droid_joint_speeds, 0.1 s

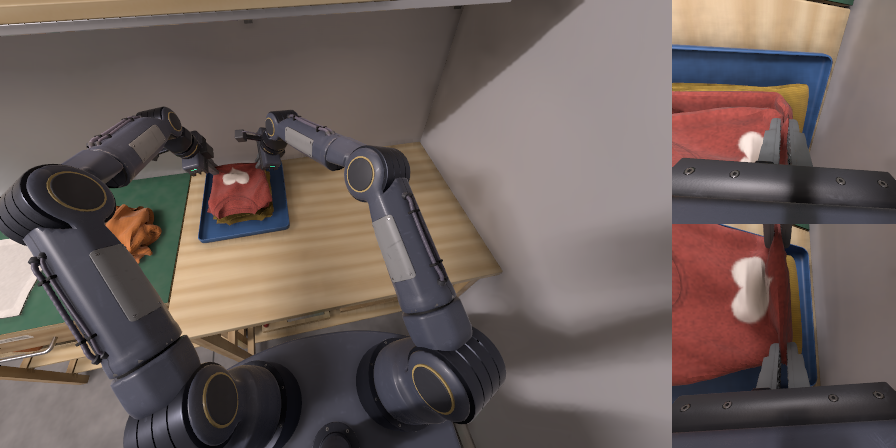R joints -21 71 11 39 -13 46 -76, 704 141 903, 37 47 -80, 89 7 45, 7. L joints 12 49 12 55 -21 56 92, 695 279 905, 34 -15 -93, 94 7 34, 7. Torso joints 447. Base. Head -9 54. Camera 46 -10 1451, 57 -9 -82, -15 -99 0

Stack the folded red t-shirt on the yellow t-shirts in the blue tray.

[0.04, 0.26, 0.07, -0.43, 0.05, 0.21, -0.12, 0.94, -0.01, 0.24, 0.01, -0.38, 0.03, 0.23, -0.10, 0.96, 0.000, 0.000, 0.000, 0.00, 0.00, 0.00]
